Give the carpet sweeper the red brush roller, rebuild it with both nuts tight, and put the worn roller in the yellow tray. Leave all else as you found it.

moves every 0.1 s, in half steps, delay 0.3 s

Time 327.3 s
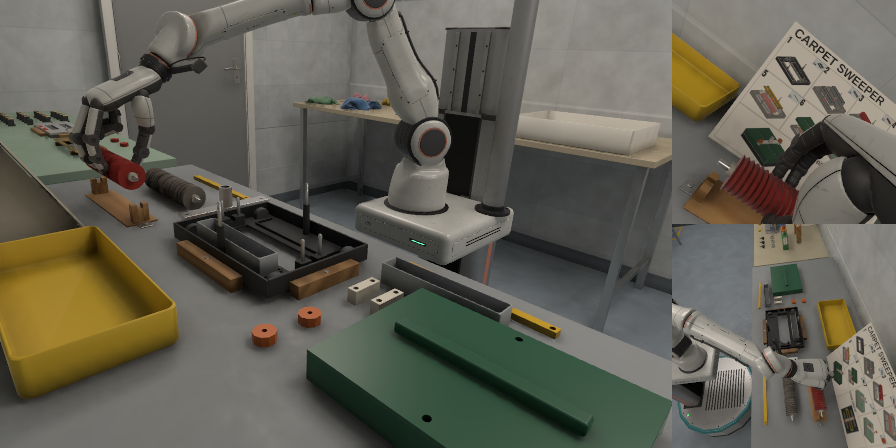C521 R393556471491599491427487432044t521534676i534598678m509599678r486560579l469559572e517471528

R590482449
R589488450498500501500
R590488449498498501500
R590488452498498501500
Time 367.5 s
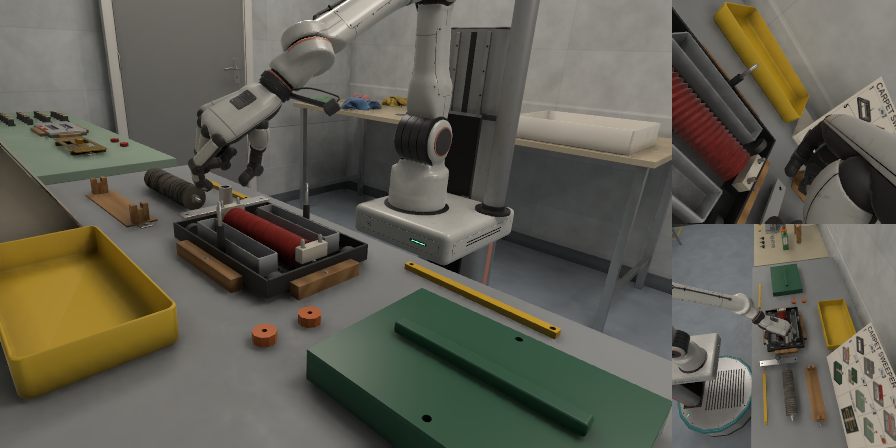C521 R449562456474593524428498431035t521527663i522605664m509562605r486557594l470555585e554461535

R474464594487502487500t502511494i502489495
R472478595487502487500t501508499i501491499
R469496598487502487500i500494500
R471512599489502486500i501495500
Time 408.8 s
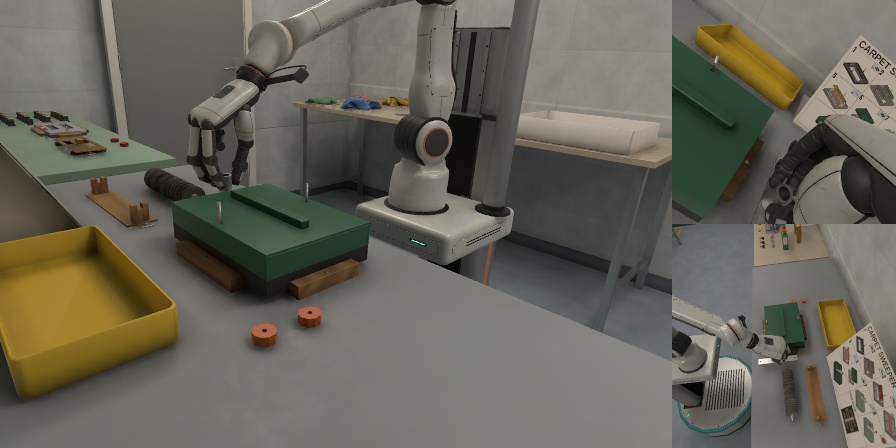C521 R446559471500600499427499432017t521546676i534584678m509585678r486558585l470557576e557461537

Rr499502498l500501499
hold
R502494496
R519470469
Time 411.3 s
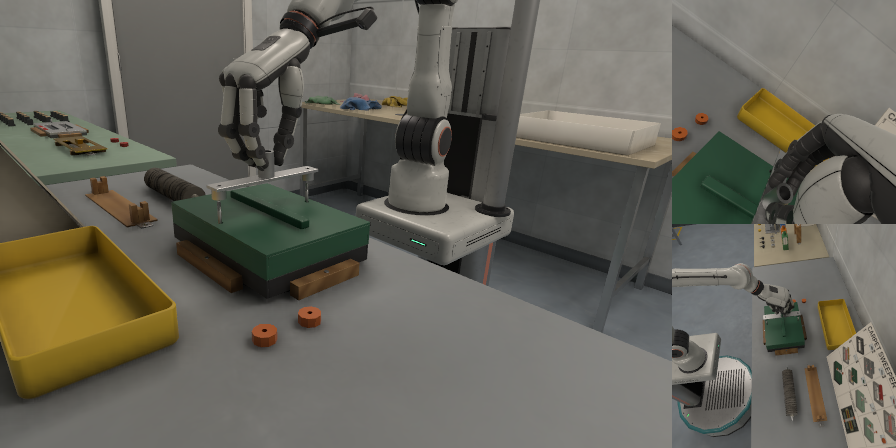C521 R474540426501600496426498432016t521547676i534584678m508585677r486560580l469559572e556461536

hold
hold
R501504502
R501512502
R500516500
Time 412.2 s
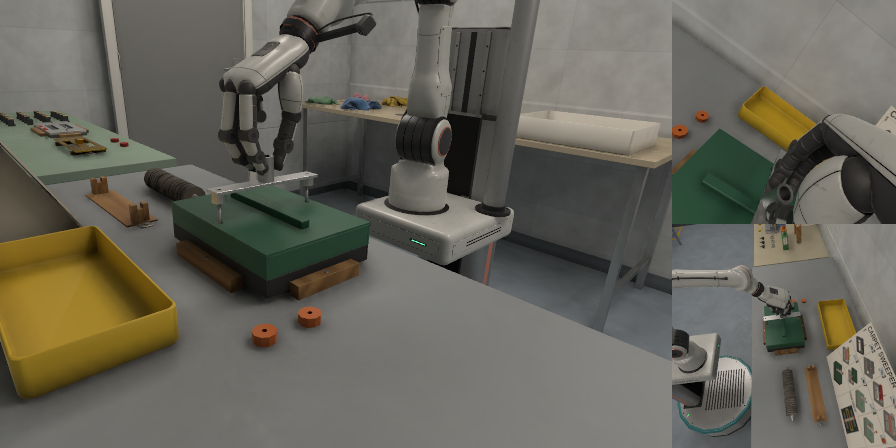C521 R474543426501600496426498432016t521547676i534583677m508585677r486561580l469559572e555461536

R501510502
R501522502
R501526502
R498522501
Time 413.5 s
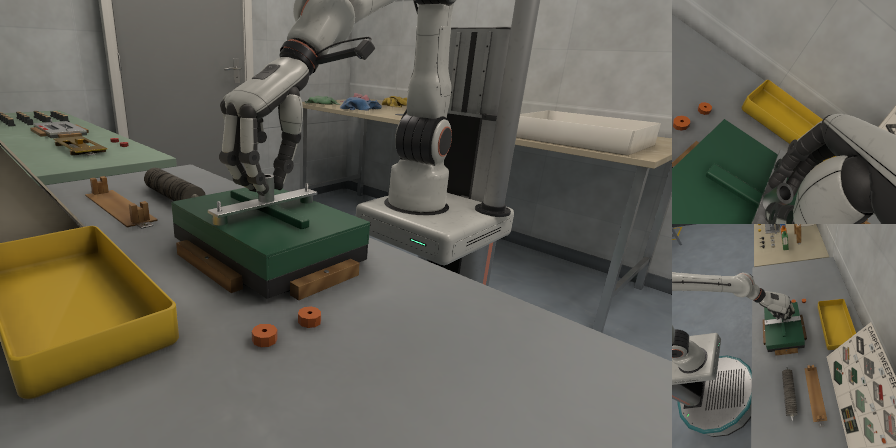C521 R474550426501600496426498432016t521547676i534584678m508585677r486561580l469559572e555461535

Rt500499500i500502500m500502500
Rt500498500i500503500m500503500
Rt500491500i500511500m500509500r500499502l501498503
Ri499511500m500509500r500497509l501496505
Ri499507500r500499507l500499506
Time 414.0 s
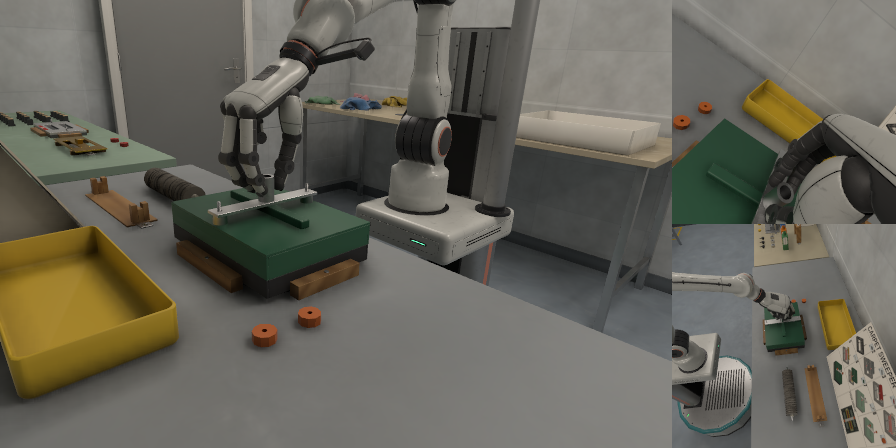C521 R474551426501600496426498432020t521545676i534586678m508587677r486561580l469559572e554461535

Rr500499503l500499504
Rr500500503
Rl501500502
R500480500r500500503l501500502
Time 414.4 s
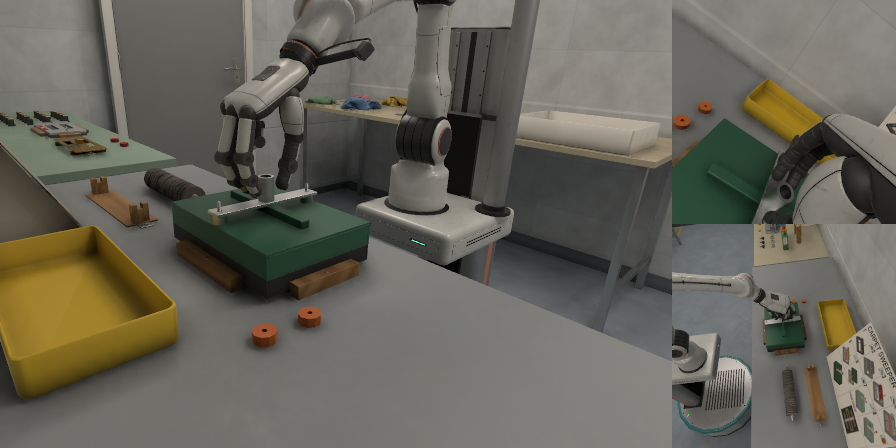C521 R474551426501600496426498432039t521536676i533597678m508597677r486559587l469557578e554461535

R501448494r500500503l501500502
R504436473500496500500r500500503l500500502
R508450441500490500500l500500503
R512482415503484500500r500499502
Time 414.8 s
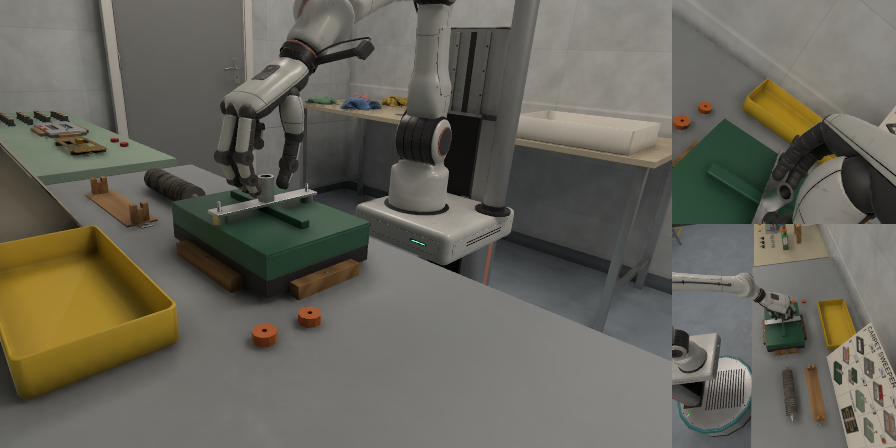C521 R474550426501600496426498432040t521536676i533597678m508597677r486558590l469556581e555461535

R513510403503484500500
R512530402500484500500
R513534403497484500500
R513534406497484500500
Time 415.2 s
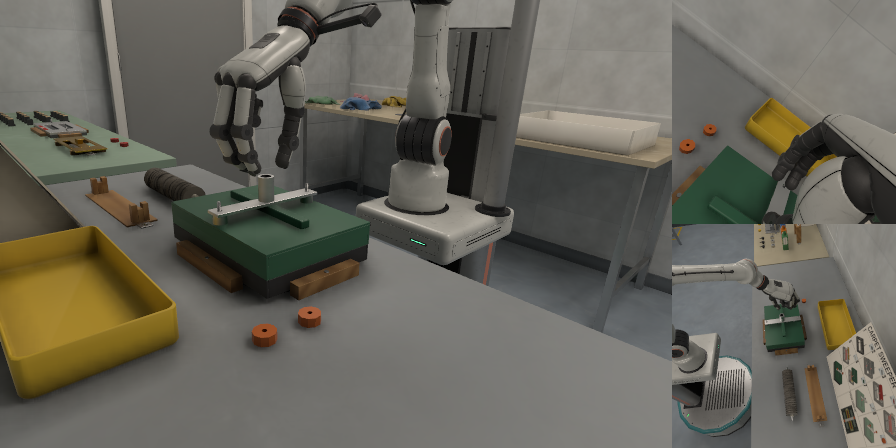C521 R475540414501600497431499427040t521536676i533597678m508597677r486558593l469556584e551462529

R513536403498484501500
R513540406498484501500
R514546408498484501500
R511552416496486501500
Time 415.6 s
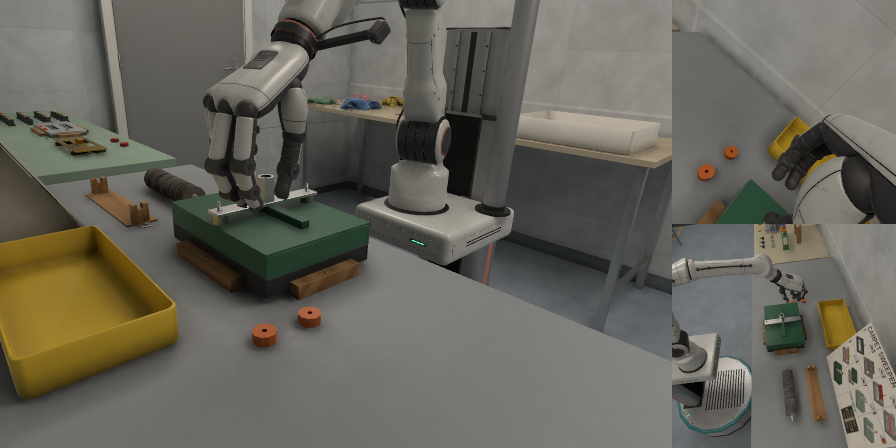C521 R479548390502600500442501419040t521536676i533597678m508597677r486557594l469556584e541468508

R510560424496488501500
R508564444496490501500
R505562465
R500542484496498501500
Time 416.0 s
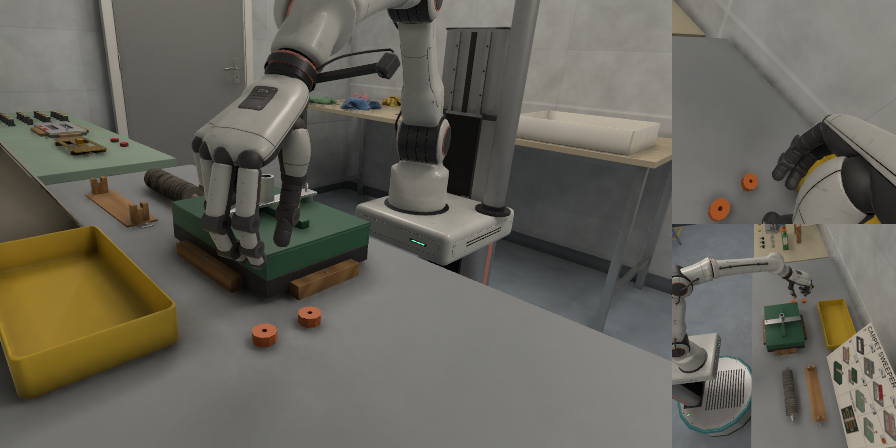C521 R481559370501600501451501413040t521536676i533597678m508597677r486557594l469556584e535476492

R500516497
R501502502497500500500
R500498503
hold
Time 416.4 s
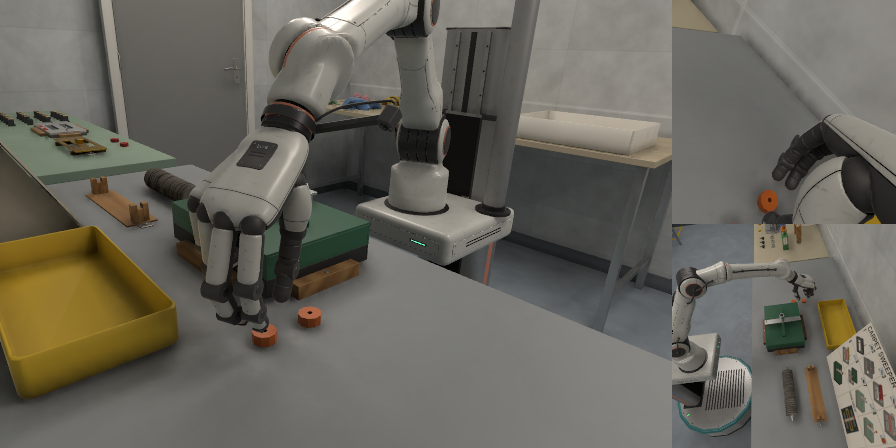C521 R482570363500600500455501411040t521536676i533597678m508597677r486557594l469556584e533480487

R497508503
R494526502
R494538502
R496530501
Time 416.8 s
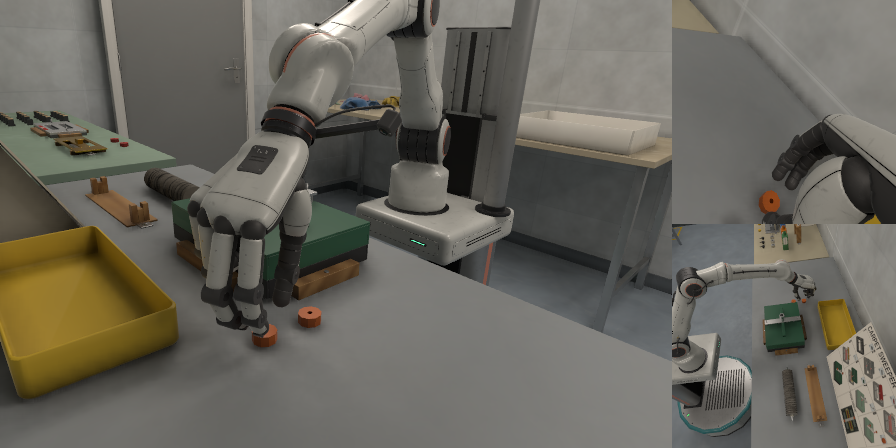C521 R483570363501600500455500411040t521536676i533597678m508597677r486557594l469556584e533480487

R498514501
R500504503
hold
hold
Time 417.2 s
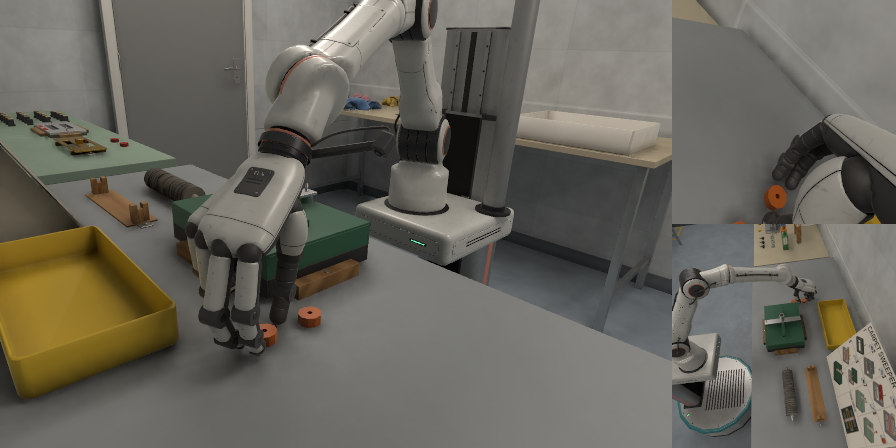C521 R482577363501600500455500411040t521536676i533597678m508597677r486557594l469556584e532482485

Rt500504500i500495500m501496500
hold
Ri500495500m500496500
R501502502t500504500i500495500m500496500
Rt500504500i500495500m500496500
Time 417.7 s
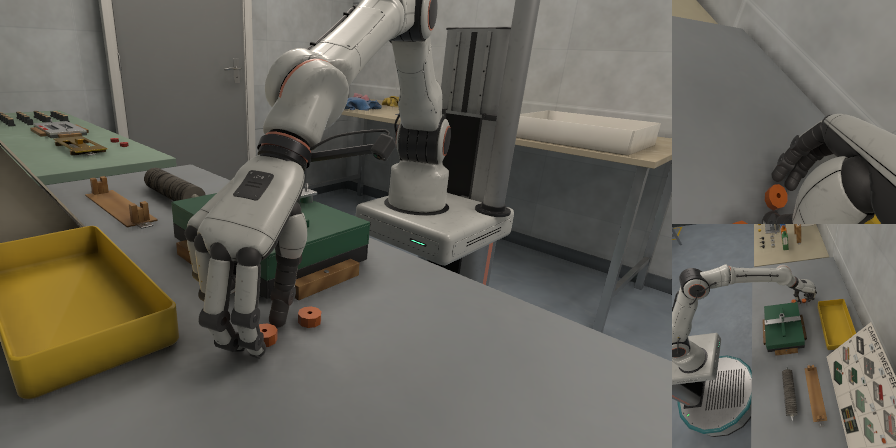C521 R481577363501600500455500411036t521537676i533594678m509595678r486557594l469556584e532482485

Rt500505500i500495500m500496500
Rt501505500i500495500m500496500
Rt501506500i500495500m500496500
Rt501501500i500499500m500496501
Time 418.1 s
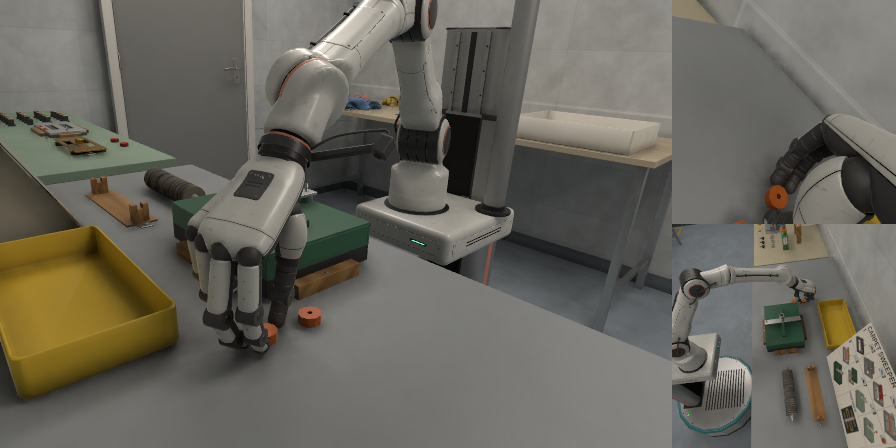C521 R482577363501600500455500411028t521539677i533588678m509589678r486557594l469556584e532482485

Rm500496500
Rm500495500
Rt500504499i500498499m500499499
Rt501509498i500496499m500498499r500500499l501500499
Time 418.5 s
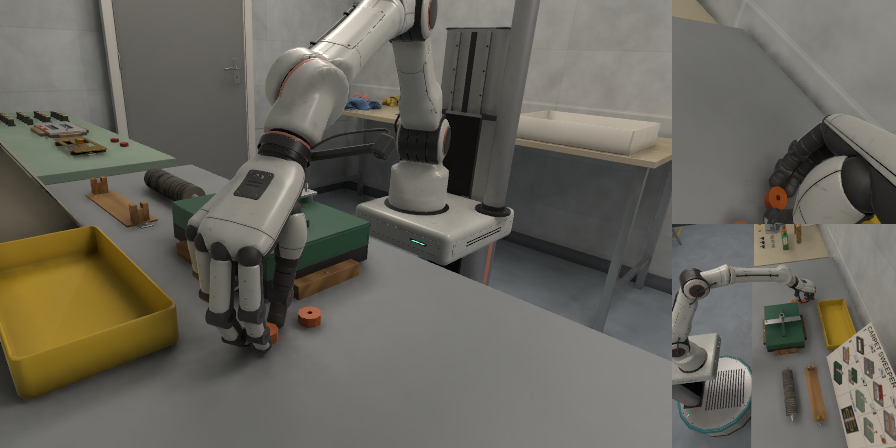C521 R482577363501600500455500411023t521540677i534585679m509584678r486557594l469556584e532482485

Rt501514497i499494498m500497498r500500496l501501496
Rt501516496i499493498m499495498
Rr500500496l501501496
R500496503r500500496l501501497
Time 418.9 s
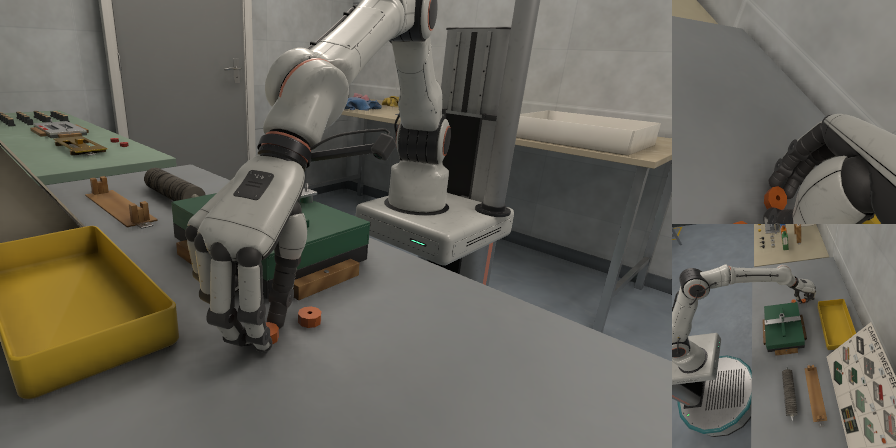C521 R482577363501600500455500411021t521541677i534585678m509583678r486557593l470556584e532482485

R500486503t502513497m500495498r500500496l500501497
R500468503i498492498r500501496l500501497
R500448503r500501496l500501497
R500442503
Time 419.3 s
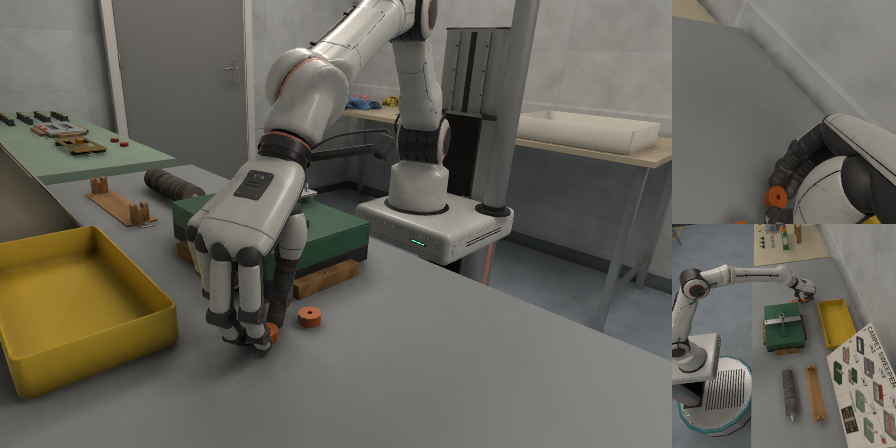C521 R482577363501600500455500411020t521543676i534585678m508583678r486557587l470558578e532482485

R501442502r499501496l500501497
R501454502
hold
R500496503r500502499l500500499
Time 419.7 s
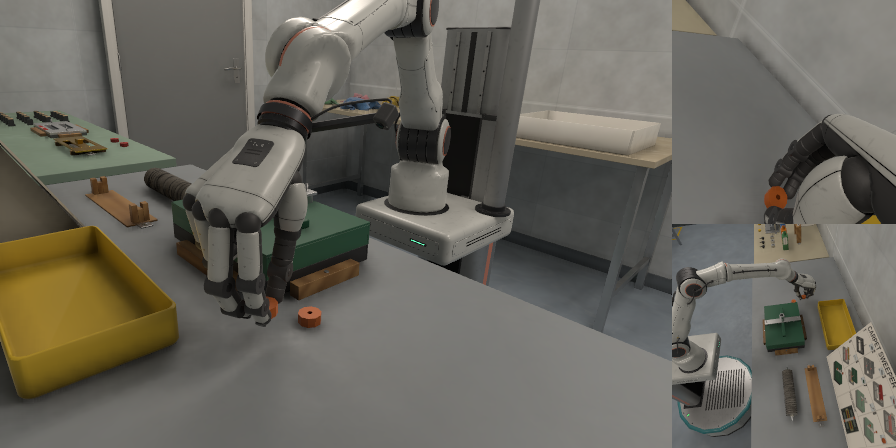C521 R482567363501600499455500411020t521543676i534585679m509583678r486558583l470559575e533480487

hold
hold
R491486523500482500500
R482474541500462500500
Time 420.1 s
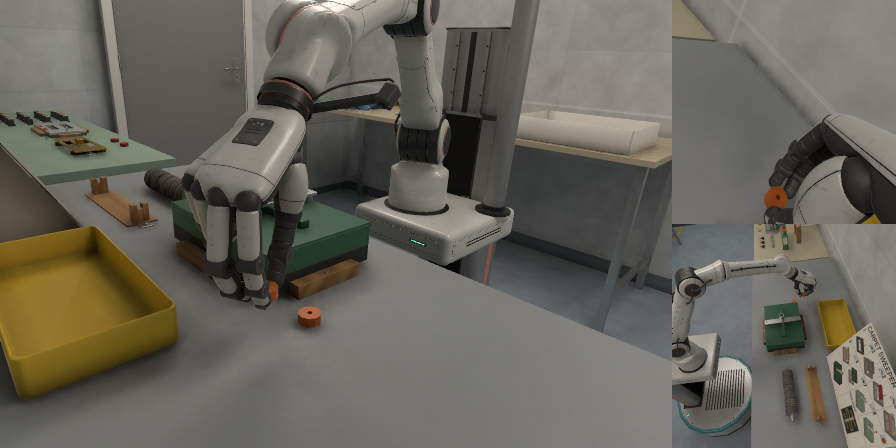C521 R482563363501600500455500411020t521543676i534585679m509583678r486560580l469560573e533480488

R475466549499454498500
R477468550499452498500
R477468550499452498500
R474466553499448498500
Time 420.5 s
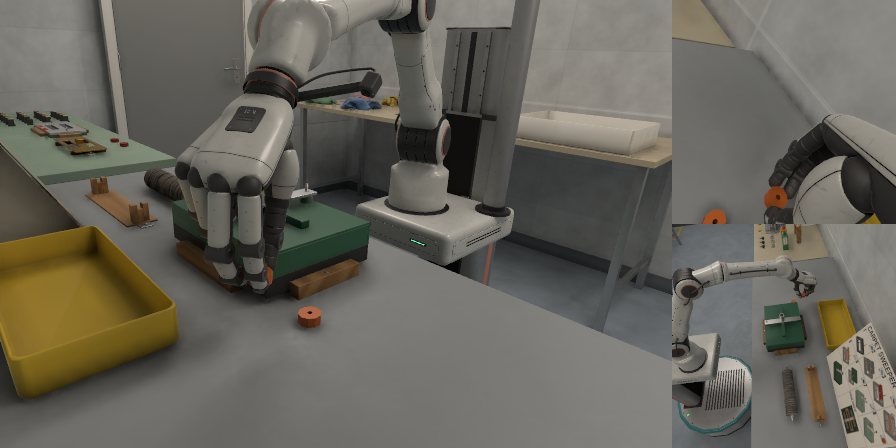C521 R479559369500600500476500403020t521543676i534585679m509583678r486560580l469559572e531478493

R472470557500444497500
R471474563500442497500
R471478563502440499500
R470480564503438497500
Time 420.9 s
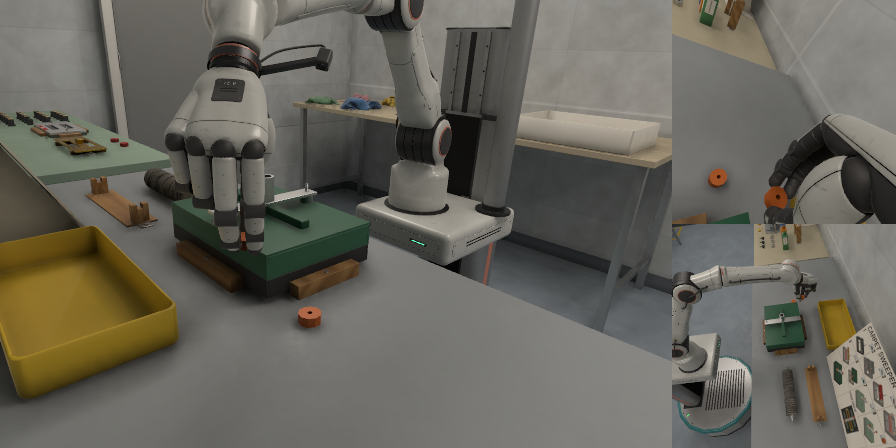C521 R474553379500600499510499401020t521543676i534585679m509583678r486560580l469559572e527477496

R470482564503438497500
R470482564503440497500
R471482563505442496500
R475486554505448496500
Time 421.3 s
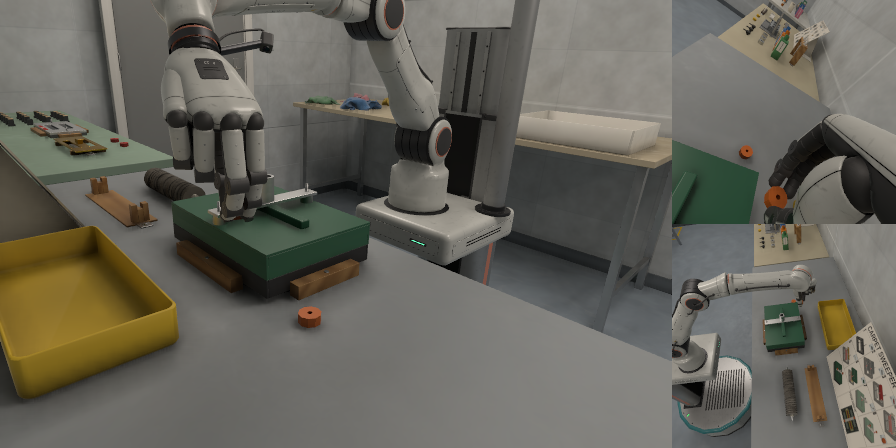C521 R467548392500600498553498415020t521543676i534585679m509583678r486560580l469559572e517482495

R478494549506454498500
R483496545506458498500
R487508534506468498500
R492528522504480499500
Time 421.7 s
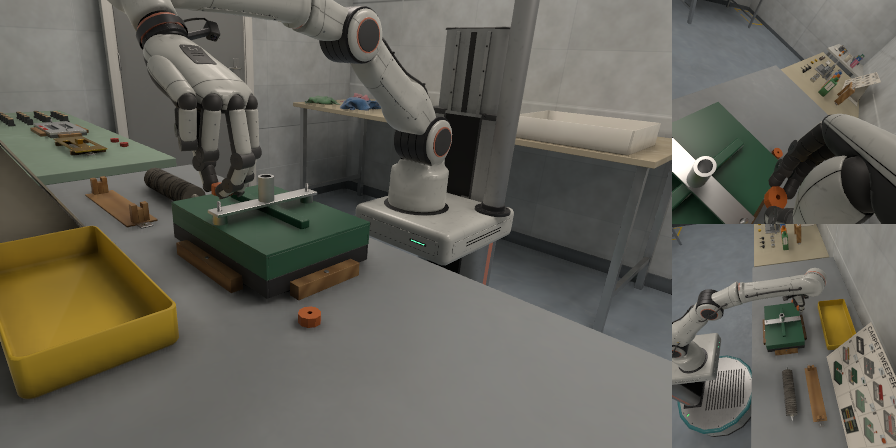C521 R461544404500600497583498444020t521543676i534585679m509583678r486560580l469559572e506493491

R500530513504490499500
R504514507
R504502505
R501500504502500499500
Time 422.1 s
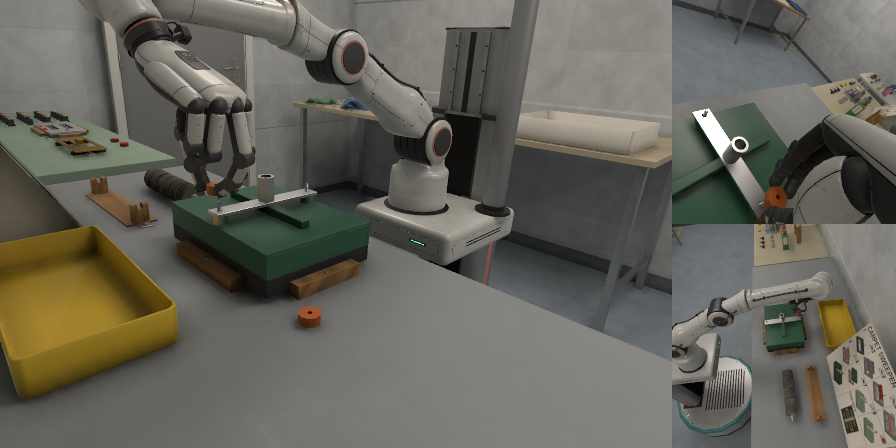C521 R458548410501600498593499463020t521543676i534585679m509583678r486560580l469559572e500503487

hold
hold
hold
hold
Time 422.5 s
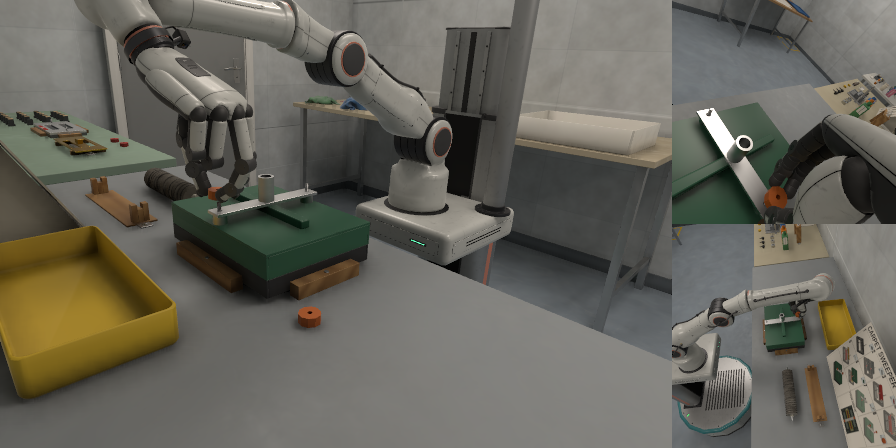C521 R458549410501600499593498463020t521543676i534585679m509583678r486560580l469559572e499504487

R503502503
R504506502
R504508502
R501508502
R500506503
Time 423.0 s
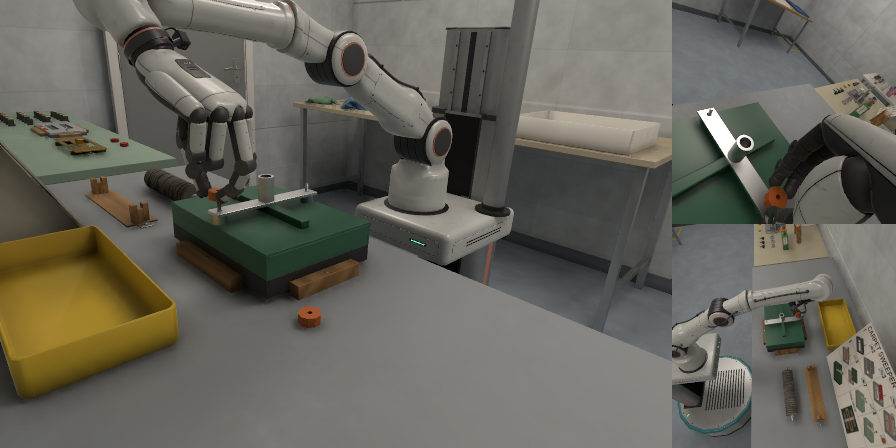C521 R458549410501600500593499463020t521543676i534585679m509583678r486560580l469559572e500504487

hold
R500506503
hold
hold
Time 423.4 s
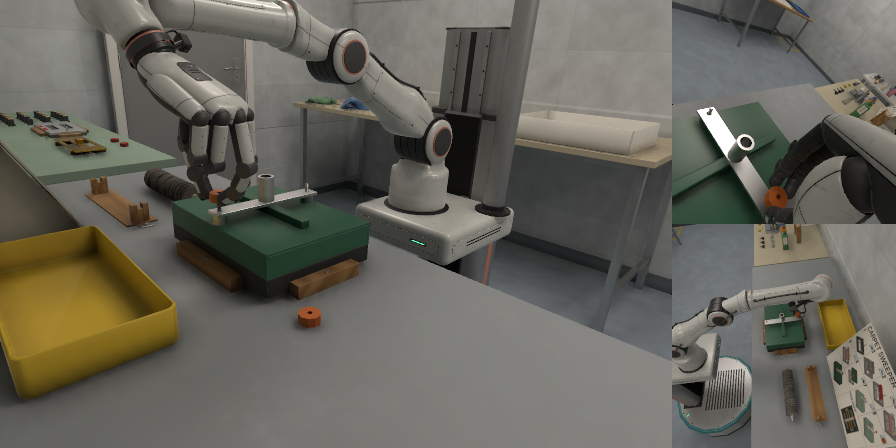C521 R459550410501600499593499463019t521543676i534585679m509582678r486560580l469559572e500503487

R500504500
hold
R503504500t500513497i499491497m500496499r499501499
R504504502
R504504505
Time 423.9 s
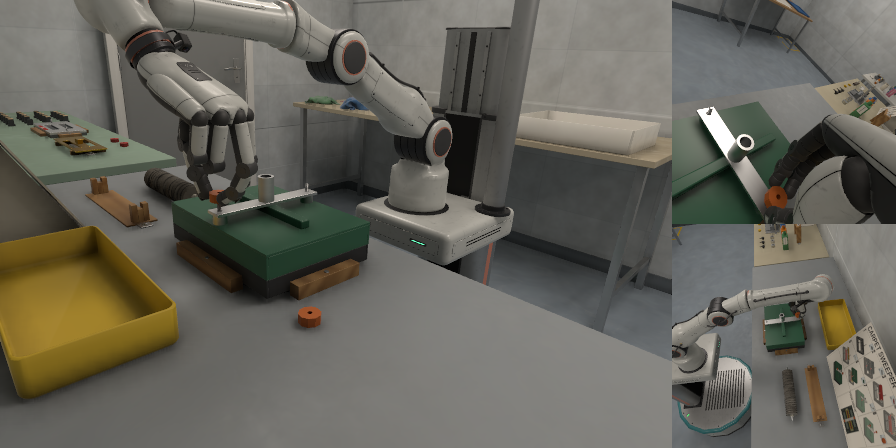C521 R459550410501600499593499463019t521543676i534585679m509582678r486560580l469559572e500503487

R501504507
R498504507
R497504505
R495504504t503513497i498492497m500495498
